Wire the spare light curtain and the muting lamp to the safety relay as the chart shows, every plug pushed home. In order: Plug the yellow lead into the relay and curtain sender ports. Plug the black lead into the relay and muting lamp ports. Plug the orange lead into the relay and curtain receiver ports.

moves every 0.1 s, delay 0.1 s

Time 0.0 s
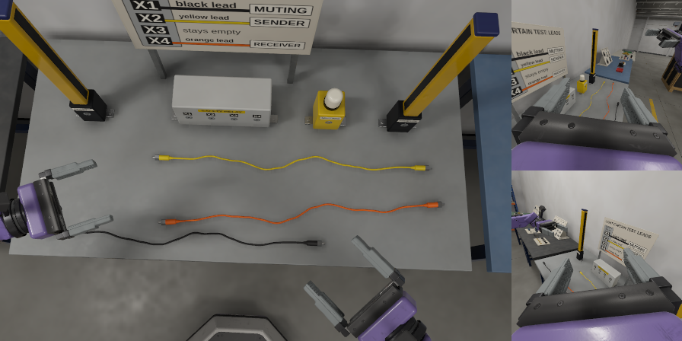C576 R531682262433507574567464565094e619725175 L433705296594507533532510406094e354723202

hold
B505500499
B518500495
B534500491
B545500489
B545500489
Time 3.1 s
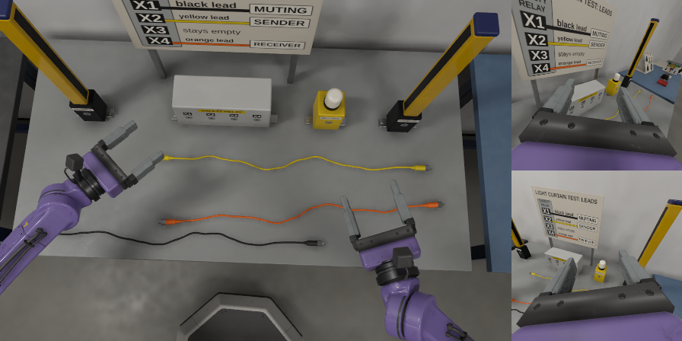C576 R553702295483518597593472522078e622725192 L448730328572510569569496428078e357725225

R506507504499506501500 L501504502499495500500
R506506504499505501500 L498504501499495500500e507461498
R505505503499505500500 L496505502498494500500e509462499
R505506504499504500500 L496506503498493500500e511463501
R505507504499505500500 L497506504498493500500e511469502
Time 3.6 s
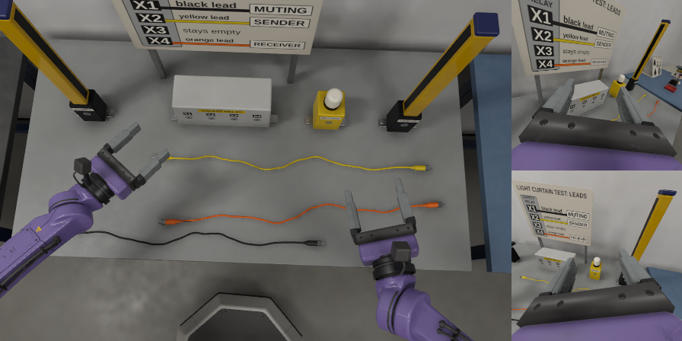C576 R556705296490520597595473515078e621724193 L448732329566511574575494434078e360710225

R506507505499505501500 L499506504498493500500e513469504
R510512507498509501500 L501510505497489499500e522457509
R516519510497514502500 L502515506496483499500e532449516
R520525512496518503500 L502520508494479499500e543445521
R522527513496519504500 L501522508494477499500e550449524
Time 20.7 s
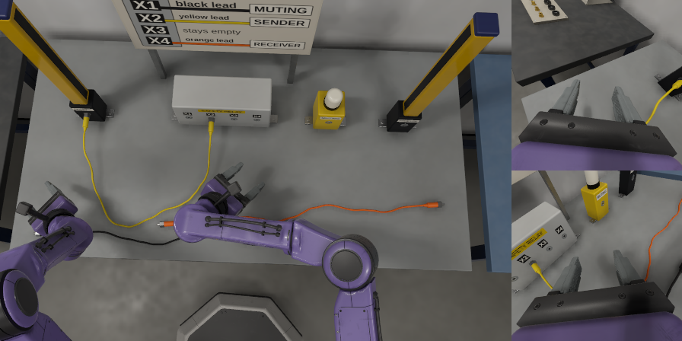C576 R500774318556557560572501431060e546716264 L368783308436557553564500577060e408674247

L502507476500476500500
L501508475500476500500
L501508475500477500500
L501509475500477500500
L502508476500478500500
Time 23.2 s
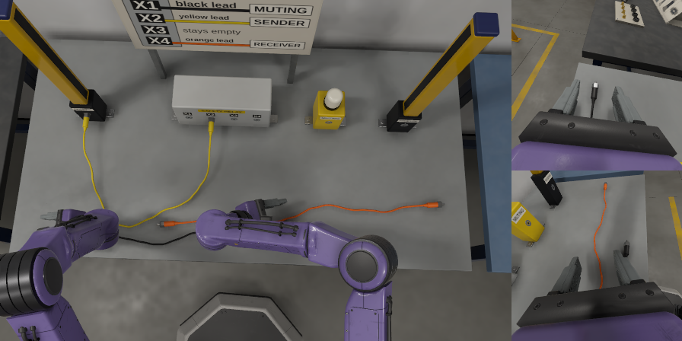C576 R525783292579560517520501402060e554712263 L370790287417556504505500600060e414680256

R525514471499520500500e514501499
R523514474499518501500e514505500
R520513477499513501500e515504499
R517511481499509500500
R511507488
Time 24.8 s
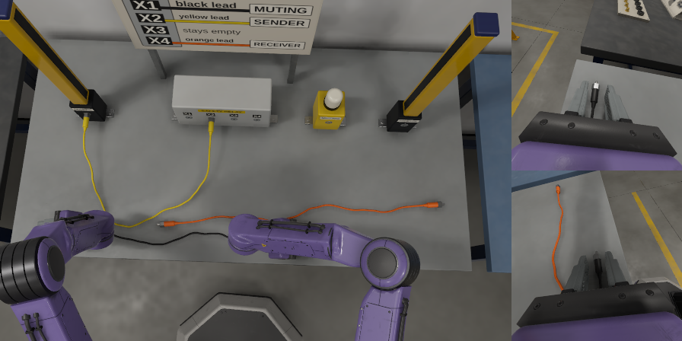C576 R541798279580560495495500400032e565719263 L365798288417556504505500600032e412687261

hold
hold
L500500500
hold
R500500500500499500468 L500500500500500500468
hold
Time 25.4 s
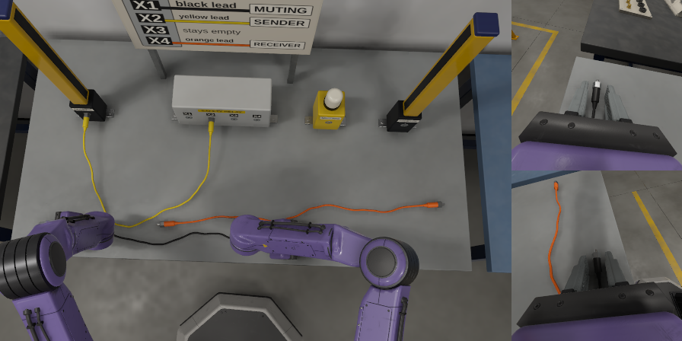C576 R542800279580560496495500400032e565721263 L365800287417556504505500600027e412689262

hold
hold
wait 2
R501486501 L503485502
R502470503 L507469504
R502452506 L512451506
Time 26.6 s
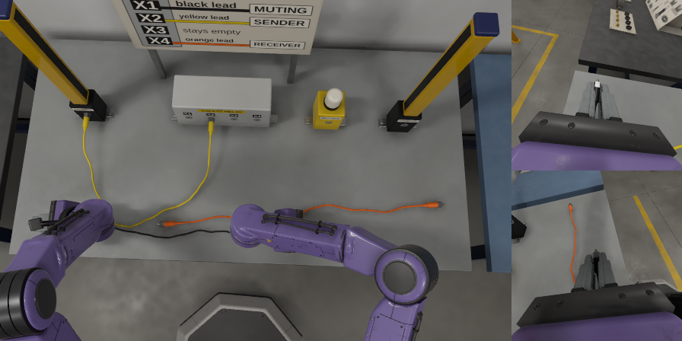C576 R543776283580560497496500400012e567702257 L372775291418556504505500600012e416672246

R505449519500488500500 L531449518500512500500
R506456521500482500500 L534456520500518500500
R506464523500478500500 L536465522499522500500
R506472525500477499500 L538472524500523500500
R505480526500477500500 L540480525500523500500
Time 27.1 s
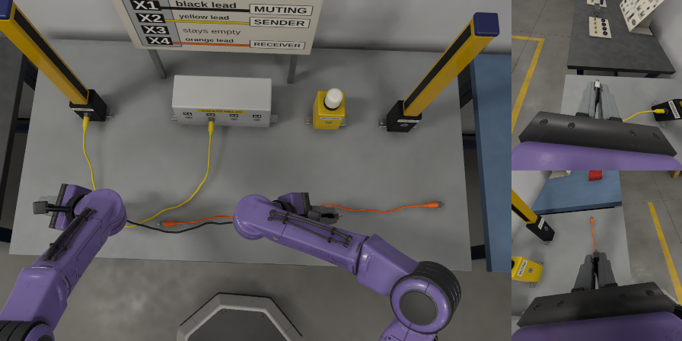C576 R545754291579561512515500401012e570688248 L386754299420557520524500597012e421662230

R505486527500477500500 L542487526500523500500e494497490
R505493528501477500500 L544493527500524500500e492500497
R505498527501477500500 L545498527500524500500
R504503527500477500500 L546503526500524500500
R504506527500476500500 L546506526500523499500
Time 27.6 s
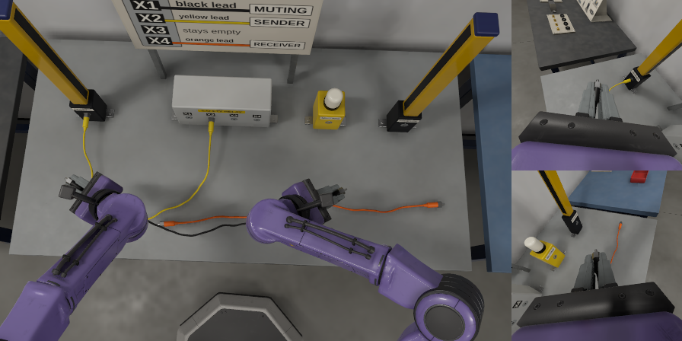C576 R548748303570560538548500412012e578687243 L404748310432556546556500583012e419661226

R504510526500476501500 L546510526500523499500
R504513526500476501500 L545513525500524499500
R503516525500477501500 L545517524500524499500
R503520524500477500500 L543521523500524499500
R502524522500477500500 L542525522500524499500e505510523
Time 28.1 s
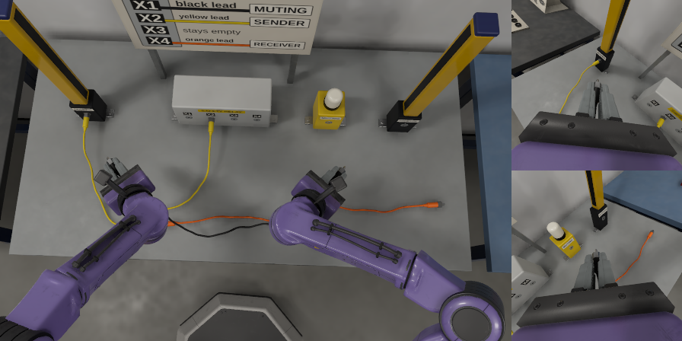C576 R550752315552561560575500434012e590694241 L425752321452557567581501558012e420663231

R502528521500476500500 L539529520500524500500
R501532519500476501500 L538532518500524500500
R501535518500476501500 L535535517499524499500
R500537517500477501500 L533537517499524499500
R500538519500477500500 L531539518499523499500
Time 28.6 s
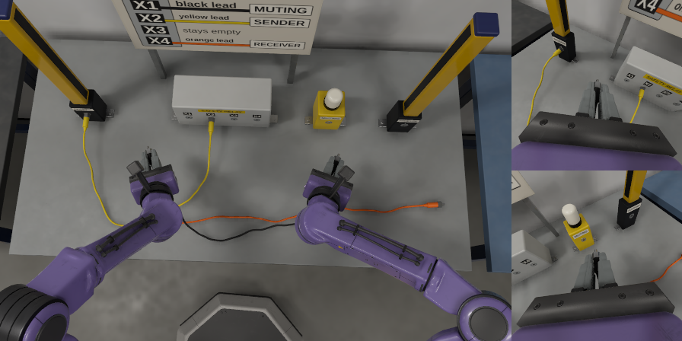C576 R551766325526561575595500468012e602708237 L444766330481557580597501523012e421670245

R500540525500479501500 L531542524500521499500
R502542531500482501500 L531543531500518499500e499538540
R503538537500488501500 L526538537500512499500e507538537
R504531539 L520531539
R503520536 L511520535
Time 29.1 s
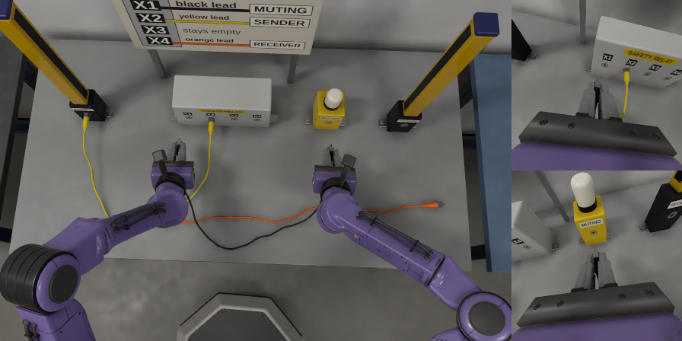C576 R551781335506561579600500493012e604717238 L456781341502558582600500497012e421682259

R502511529 L505512528
R500504517 L501505517
R500501507
hold
hold
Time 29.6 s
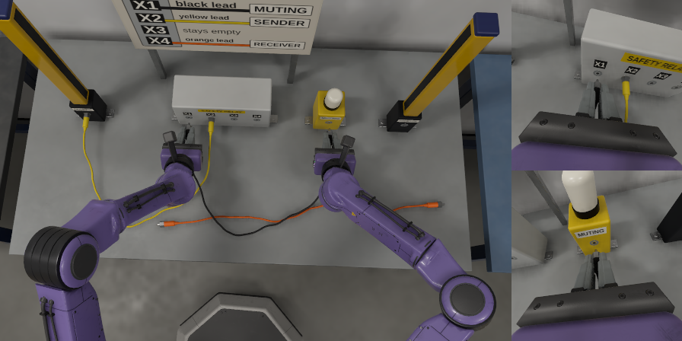C576 R552787347504561579600500495012e599720244 L459787352504558581600500495012e424690265

L499500500
hold
hold
R500500500 L499500500
L499500500
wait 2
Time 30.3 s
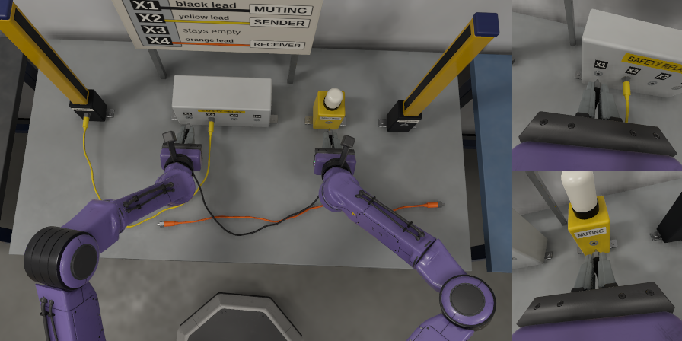C576 R552787347504561579600500495012e599720244 L459787352504558581600500496012e423690265

R499500505500499500500 L500500504500501500500
R498500509 L500500508
R498501512499499500500 L500500510
R499501510 L500500509
R500500510 L500500509
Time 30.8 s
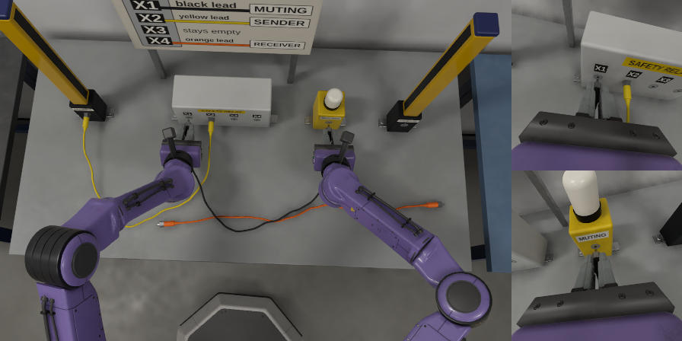C576 R552787350503562579600500496012e598721246 L459787354504558581600500495012e423691266

R501499509 L501499509
R500500509 L500500510
R500500512 L500500512
R500500513 L500500514
R500500514 L500501515
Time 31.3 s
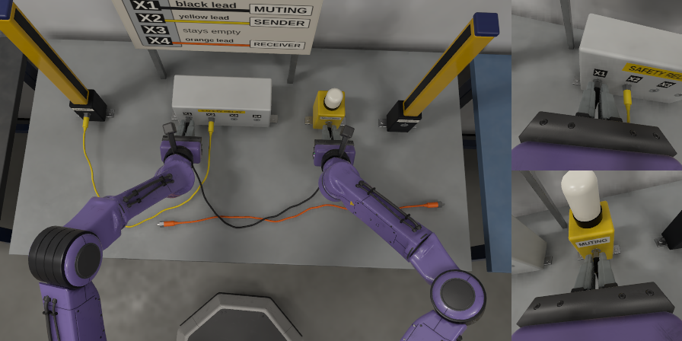C576 R552787352503563578600500495012e595721248 L459787357504559581600500495012e424693267

R501501514
R501501512 L501501512502500500500
R500500505 L500500506e503499500
R500500501502500500500 L500500502e501497498
R500499499 L500499499
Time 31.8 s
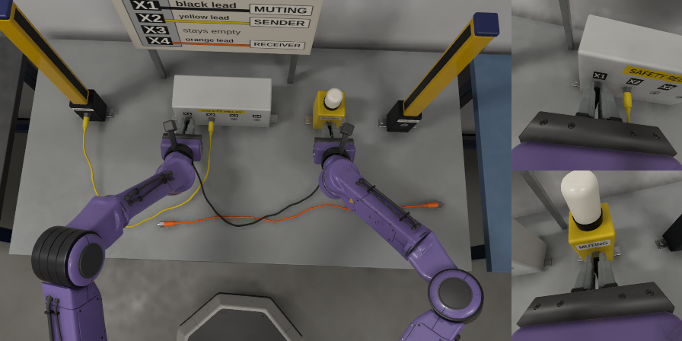C576 R552787353503563578600500496012e595721248 L459787358504559581600500495012e425694267

R500499497 L500499497
R500499497
hold
R500499498 L500499499
R500499500 L500499500
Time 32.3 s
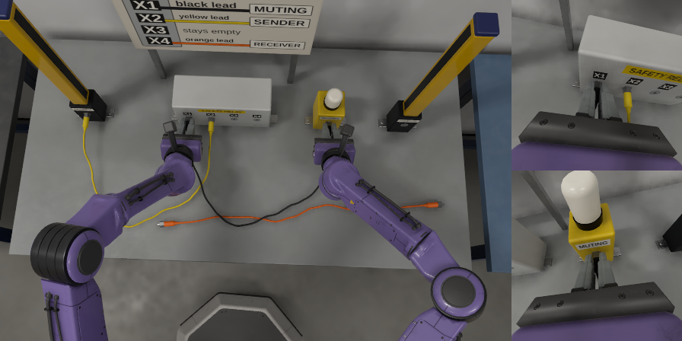C576 R552787353503562579600500496012e596721247 L459787358504558581600500495012e425693267

hold
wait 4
R500499499 L501498499
hold
hold
R500498499500500500526 L501498499501500500526
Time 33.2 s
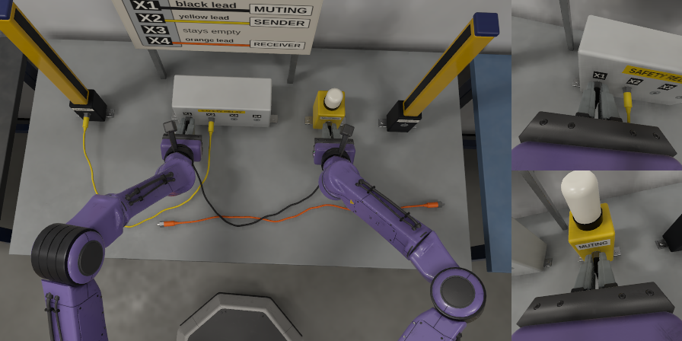C576 R552787353503562579600500496012e596721247 L459787358504558581600500495012e425693266

hold
R500499499
hold
L499501500
hold
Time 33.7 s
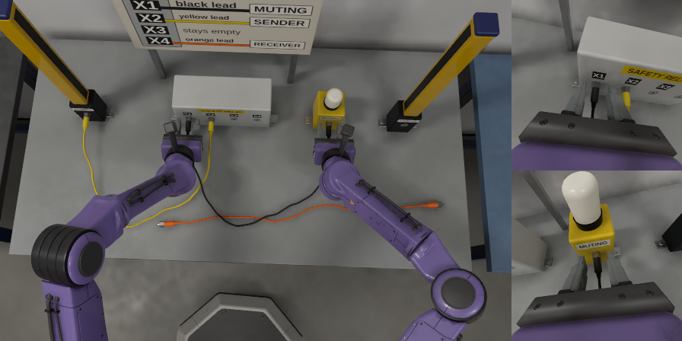C576 R552787353503562579600500496038e596721247 L460787357504558582600500495038e425693266

hold
hold
R501489490 L499489490
R503479480500502500500 L499479480500497500500
R509472472501508499500 L497471470500491500500
R514472469501514499500 L496472466500484500500
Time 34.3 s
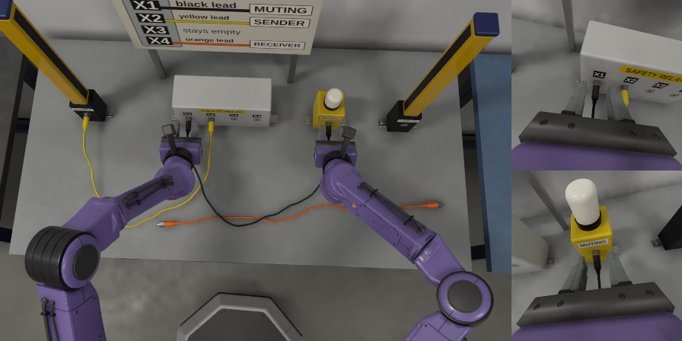C576 R553782348505561579600500493038e599718244 L459781352502557582600500498038e425687262

R520478470501519499500 L495477467499479500500e529473476
R523483474500520500500 L494483469499477500500
R526489477500521499500 L494489471499476500500
R528491478500521499522 L493492470499476500522
R530494477501521499500 L494495471499476500500
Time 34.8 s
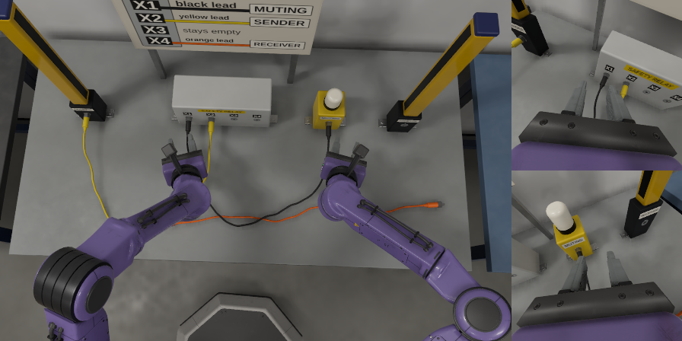C576 R562774336528561574594499465050e602712239 L456774338476558578595499530040e436678254

R532496478501520499500 L494497471499476500500
R533499479501521499500 L495500472499476501500
R534501481500521499500 L495501473500477501500
R534503482500521499500 L495503473500477500500
R534504482500521499500 L495505474500476500500e519505499
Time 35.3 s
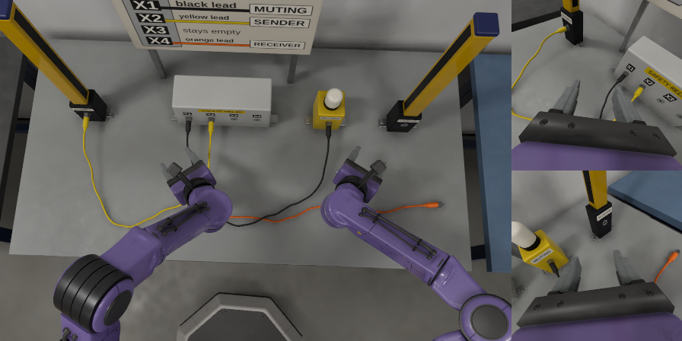C576 R575773328548559565581499441060e603710237 L454773327453558566581500558060e442677251

R534504482501521499500 L495506474499476500500
R534506482501521499500 L496507474499476500500
R534508482500520499500 L497507474499477500500
R533508482500520499500 L497508474500477500500e503512511
R532509482500520499500 L496510474500477500500
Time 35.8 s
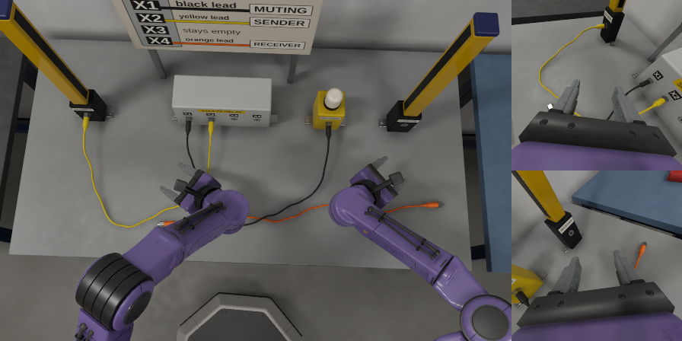C576 R591776319567558546557499418060e603709236 L452776315431559543553500585060e449681253

R531510482501521499500 L496511474500477500500
R530511483501520499500 L497512474499477500500
R530513482501520499500 L498513475499477500500e502515512
R529513482500520499500 L498513475500477500500e496517516
R528515482500520499500 L498515475500477500500
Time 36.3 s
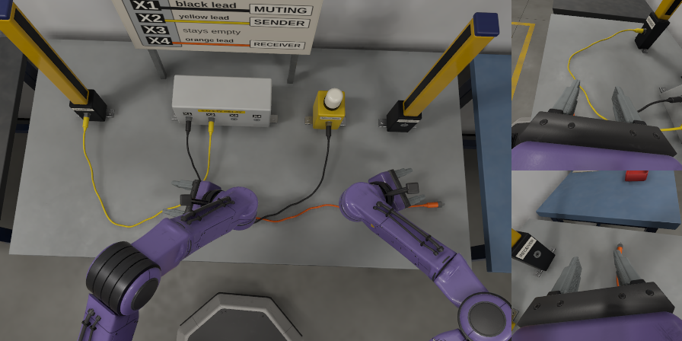C576 R603781312578557527532500405060e603710237 L451781305422559519524500597060e450686257

R526515484500519499500 L498516477500479500500
R524516485501517499500 L498516479499481500500
R523516486501512500500 L499516480499486500500
R521516488500508500500 L499515482500491500500
R514510492 L499511488500495500500
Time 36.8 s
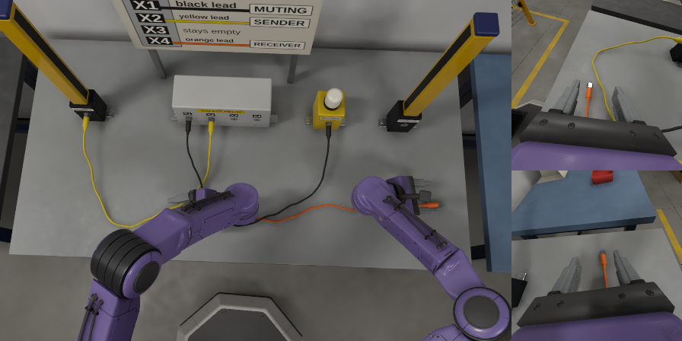C576 R614788305582556507508500400060e603714238 L450787295419559496496501600060e449693262

hold
hold
R499500500
hold
hold
hold
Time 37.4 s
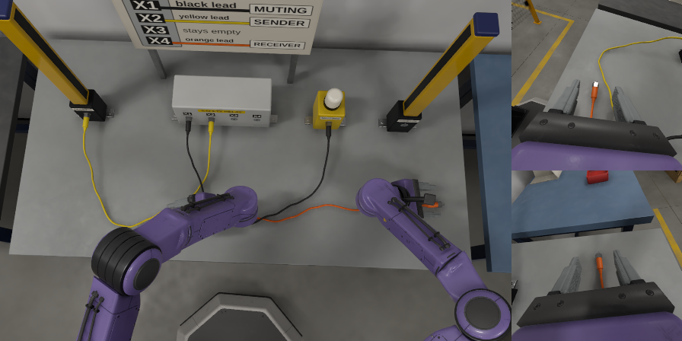C576 R617790303583556505506500400060e604715237 L450790293419559494493500600060e449694264

R500500500
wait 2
R506507501500500500472 L494507500500501499472
R512514501 L488515500
R514522500 L485523499
R511523500 L488524500501500500500
R507521500 L492521500
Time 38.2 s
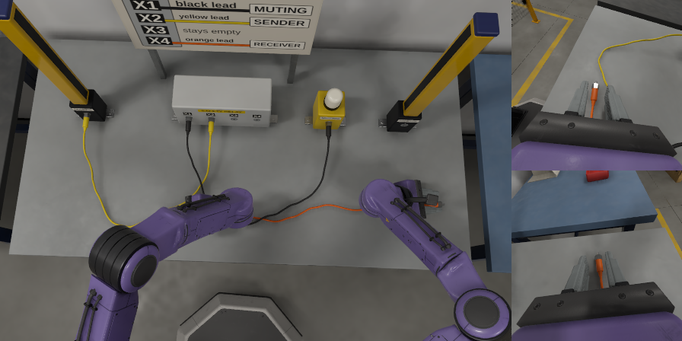C576 R620795304583556504506500400032e605719238 L446795293420559494493501600032e447698266

R505516501 L495516499
R503510500501500500500 L498510499
R501504500
hold
hold
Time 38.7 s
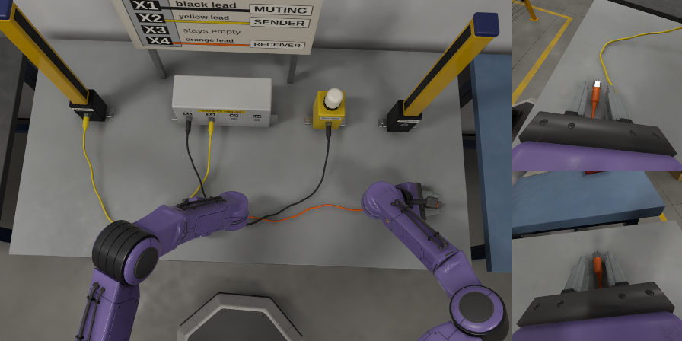C576 R622800304583556505505500400032e605722238 L444800293420559495493500600032e447701268

R500500500500500500468 L500500500500500500468
hold
hold
hold
hold
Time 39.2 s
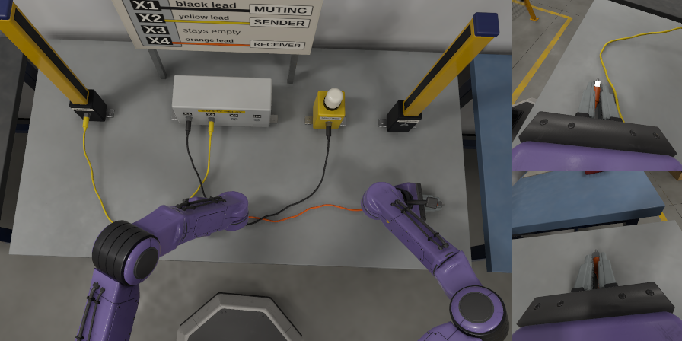C576 R622800304583556505505500400012e605722238 L444800293420559495493500600012e447701268

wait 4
L500500501
hold
hold
hold
R499485498 L500486500
R499469495 L501470500
R499450492 L502451500
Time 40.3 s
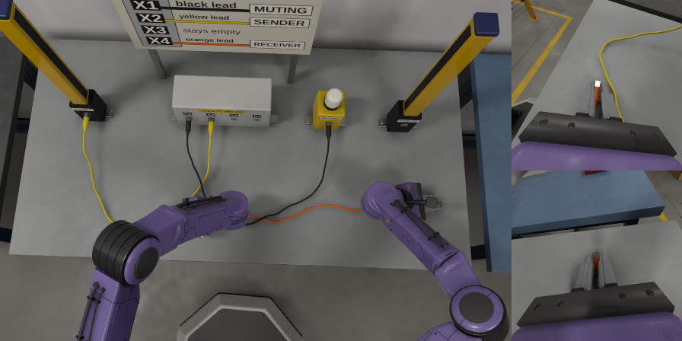C576 R622800304583556505506500400012e605721238 L445800293420559495493500600012e447700267

R499441488 L503442498
R498435487 L504436498
R498435485 L504435499e497461469
R498436483 L505436500499501500500e499464467
R498437480499499499500 L507438501499502500500
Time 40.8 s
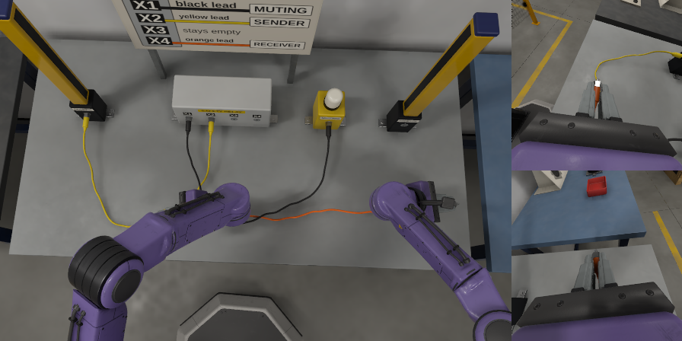C576 R621772299582556506506501400012e610706225 L446773293420560495494499600012e443681255

R496441479499494499500 L512442501500508501500
R493448480499488500500 L517449502500515501500
R491462485499483500500 L524462503500520501500
R490475491500481500500 L530475504500522500500
R488488499500480499500 L536488505500523500500
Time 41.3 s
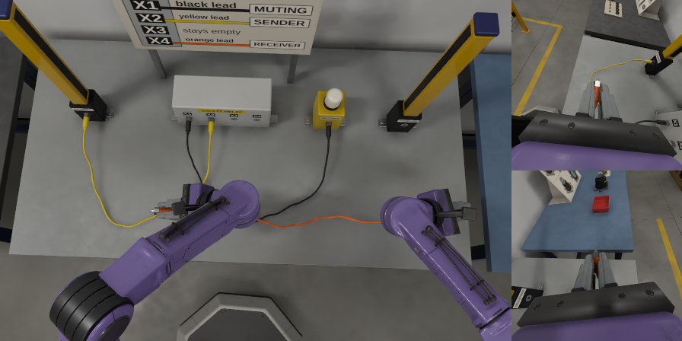C576 R619751291581557515518500402012e613701211 L452751294420560507509500600012e444672244

R486496506500480500500e512522480 L538496508500524500500e504500499
R486501513499480500500e511526488 L537501513500523500500e504505505
R488504519499480500500 L535504519500523500500
R489506525500480500500 L532506525500523499500
R491507529500480500500 L529508530499523499500
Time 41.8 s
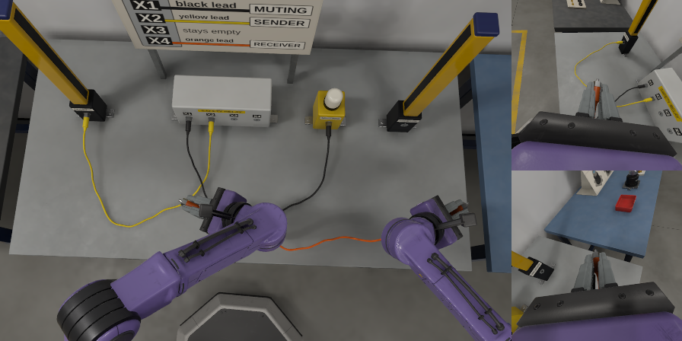C576 R613749295572557540550499413012e619711202 L469749299428560536545500589012e447672243

R491509531500480501500 L525509533500523499500
R492509533500479501500 L522510535500524499500
R492511534500479501500 L521511536500524499500
R492513534501479500500 L521513535500524499500
R492516532501479500500 L521516533500523500500
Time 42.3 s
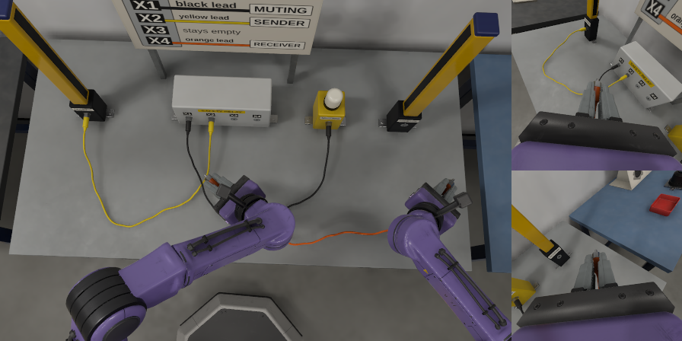C576 R610752307558557558571499430012e619714203 L479753311444561556571501571012e447675247

R492519529500479501500 L521520531500523500500
R492522526500479501500 L521523528500523499500
R491526524500480501500 L520525525500524499500
R491529520500480500500 L520528521500524499500e494512515
R491531518500479500500 L520531518500524499500e495513514
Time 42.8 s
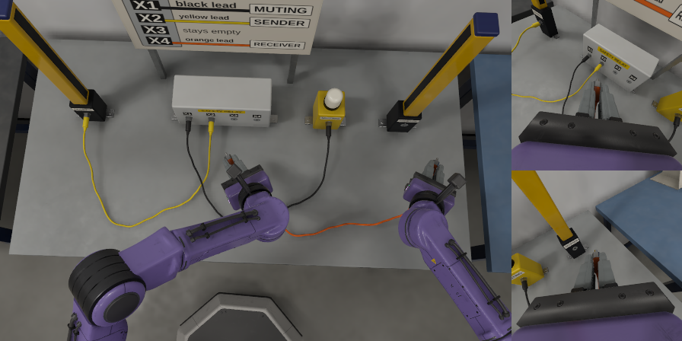C576 R606762321535557574590500457012e620718205 L490762325469561573592501539012e445682255

R491532515500479501500 L520533516500524499500
R492534515500480501500 L519534515500523499500
R492537520500481501500 L520537520499522499500
R492540527500482500500 L519540527499520499500
R494536535500487500500 L517537535500514499500
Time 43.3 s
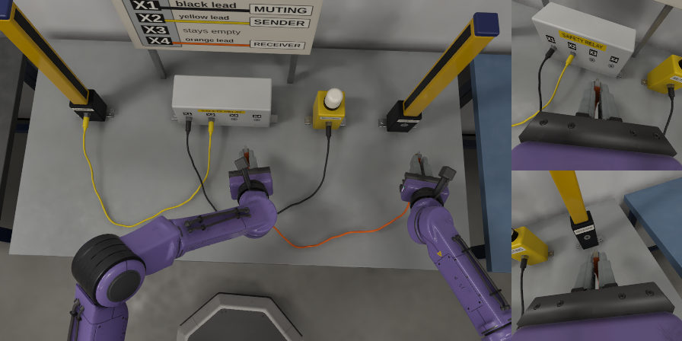C576 R603777329512558581599500486012e619719210 L499777333496561579600500505012e443691263

R496530539 L512530540
R498519536500498501500 L507519537500503500500
R498511529 L503511530500501500500
R499504518 L500504518
hold
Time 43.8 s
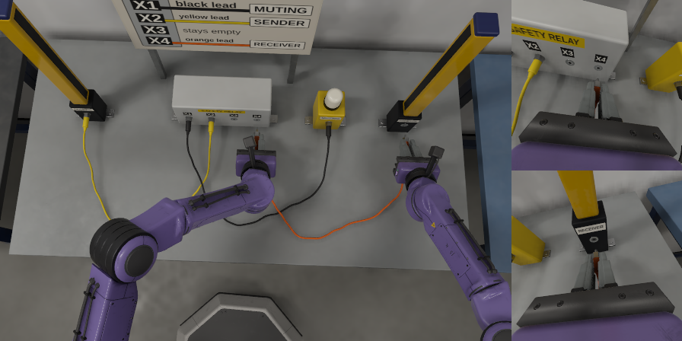C576 R601787344504558581600500495012e613718225 L504787348503562579600500495012e445703269

hold
hold
hold
R500499504500499500500 L499500504
R501499508499499499500 L498500508500501500500
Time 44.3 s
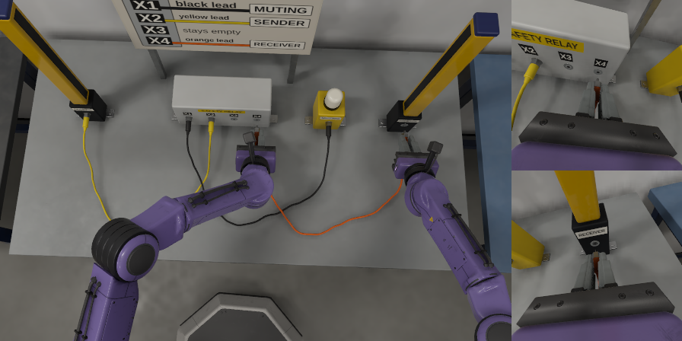C576 R601787345504558582600500494012e612718226 L504787349504561579600500495012e445704269

R501499510 L499500511
R501500509 L499500510
R500499509500500500500 L500500509
R500499509 L500500508
R501499510 L500500510
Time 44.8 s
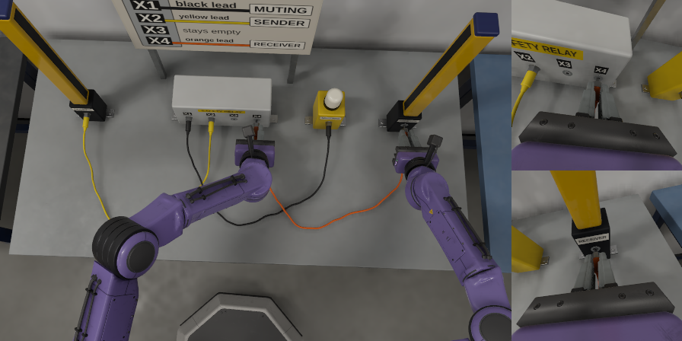C576 R602787349504558581600500496012e609717231 L504787353504561579600500494012e445706270

R501499511 L500500512
R501500513 L500500514
R501500514 L500500514
R501500514 L500501514
R501500512 L500501512e504500499
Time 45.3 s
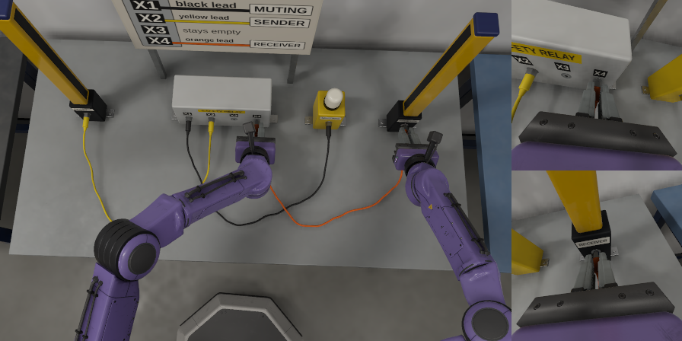C576 R602787351504559581600500495012e606715234 L504787355504563578600500495012e445708271

R501499505 L500500505
R501499501 L500500501
R501499498 L499499499
R500499496 L499499497
L499499497
